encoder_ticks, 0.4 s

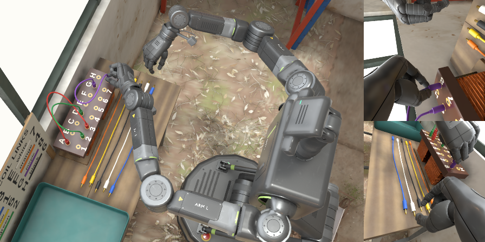R joints 49 48 -35 80 96 -73 -40, 522 -261 95, -10 23 -97, 56 82 14, 8, tips 15 31 124, 15 63 126, 7 43 74, -10 41 66, -21 39 59. L joints 84 4 -90 67 44 -31 -21, 655 -137 161, 79 2 -61, -3 100 -1, 0, tips 14 -39 124, 16 -56 126, 7 -44 69, -10 -41 61, -21 -40 55. Torso joints 257. Base. Camera 341 439 1509, 1 -35 -94, -94 -32 10
2600,2593,1647,2962,3139,1217,1598,8,15,31,124,15,63,126,7,43,74,-10,41,66,-21,39,59,3008,2094,1020,2809,2547,1692,1809,0,14,-39,124,16,-56,126,7,-44,69,-10,-41,61,-21,-40,55,257,0,0,2048

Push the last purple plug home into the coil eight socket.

2600,2595,1647,2966,3139,1218,1600,8,15,31,124,15,63,125,6,43,74,-10,41,66,-21,39,59,3018,2100,1025,2836,2548,1663,1819,0,15,-34,125,15,-60,126,7,-43,74,-10,-40,65,-21,-40,58,257,0,0,2048
